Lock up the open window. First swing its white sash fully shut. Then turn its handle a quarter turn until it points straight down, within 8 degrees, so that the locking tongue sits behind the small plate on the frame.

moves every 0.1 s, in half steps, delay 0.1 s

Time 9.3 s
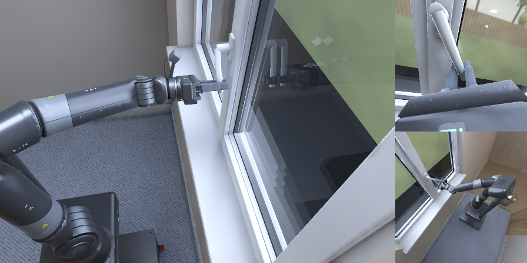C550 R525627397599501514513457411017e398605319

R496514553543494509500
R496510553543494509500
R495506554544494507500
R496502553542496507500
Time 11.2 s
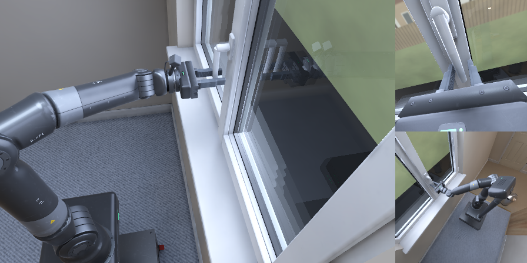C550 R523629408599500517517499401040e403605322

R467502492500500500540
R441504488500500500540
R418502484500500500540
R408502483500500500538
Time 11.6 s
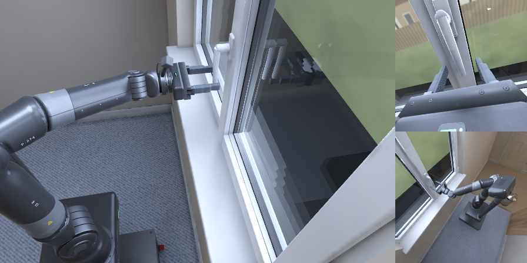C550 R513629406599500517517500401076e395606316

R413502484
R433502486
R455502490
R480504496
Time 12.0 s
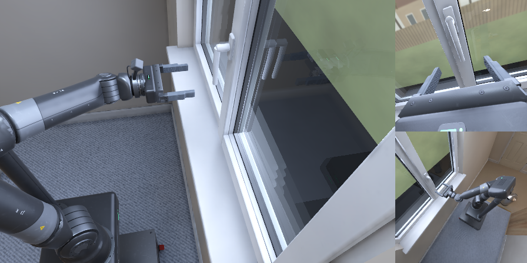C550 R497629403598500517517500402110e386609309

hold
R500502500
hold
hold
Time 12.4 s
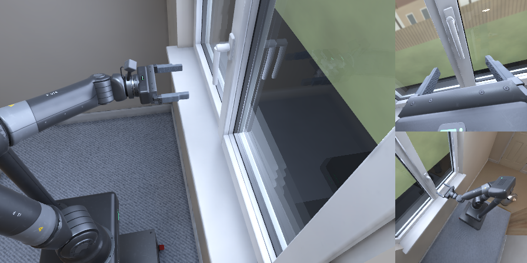C550 R495629403599500517517500401110e386609309

hold
hold
hold
hold
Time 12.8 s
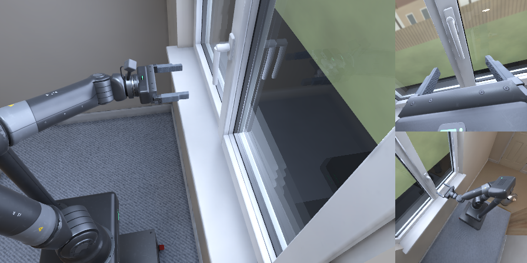C550 R495629403599500517517500401110e386609309

hold
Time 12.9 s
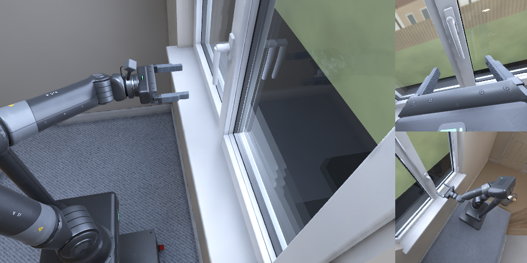C550 R495629403599500517517500401110e386609309

hold
hold
hold
hold
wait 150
done
